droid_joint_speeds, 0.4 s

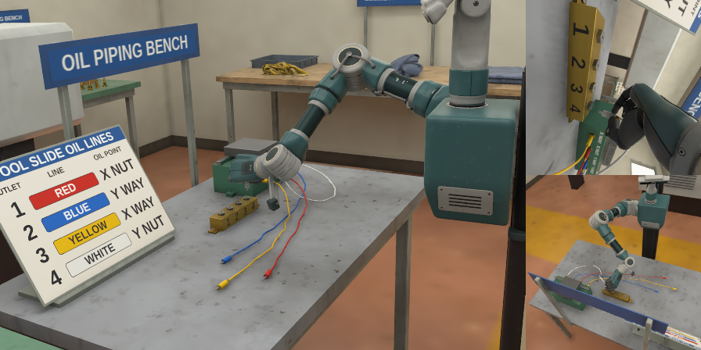R joints 111 18 -136 100 -145 81 -120, 649 -152 87, 34 -82 -46, 93 36 5, 1, tips 17 34 107, 19 55 108, 7 45 63, -10 43 56, -22 42 51. Torso joints 586. Base. Camera -113 1278 619, 42 -85 -31, -90 -43 -5

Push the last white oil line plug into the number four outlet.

[-0.05, -0.05, 0.01, -0.09, 0.07, -0.02, -0.05, 1.00, 0.000, 0.000, 0.000, 0.000, 0.000, 0.000, 0.000, 0.000, 0.000, 0.000, 0.000, 0.000, 0.000, 0.000, 0.000, 0.000, 0.000, 0.000, 0.000]
